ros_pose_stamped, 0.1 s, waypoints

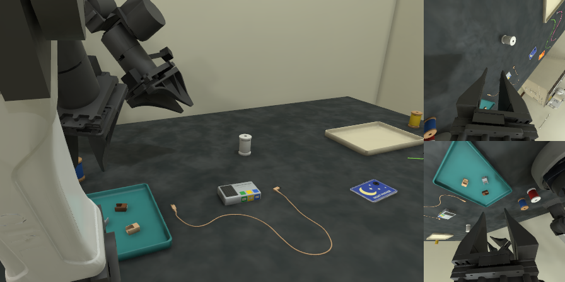R 123 -97 108, 28 39 -87, -77 63 4, 40. L 360 66 115, 42 -43 -80, 39 -71 59, 29. Camera 53 -532 310, 49 78 -38, 85 -53 0
right_pose: {position: {x: 0.1234, y: -0.0975, z: 0.1081}, orientation: {x: -0.410, y: 0.877, z: 0.122, w: 0.218}}
right_gripper: {position: 0.0399}
left_pose: {position: {x: 0.3601, y: 0.0662, z: 0.1147}, orientation: {x: 0.912, y: 0.259, z: 0.152, w: 0.279}}
left_gripper: {position: 0.0288}

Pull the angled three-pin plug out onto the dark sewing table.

right_pose: {position: {x: 0.1190, y: -0.1083, z: 0.1267}, orientation: {x: -0.414, y: 0.882, z: 0.102, w: 0.199}}
left_pose: {position: {x: 0.3603, y: 0.0654, z: 0.1151}, orientation: {x: 0.911, y: 0.258, z: 0.152, w: 0.285}}
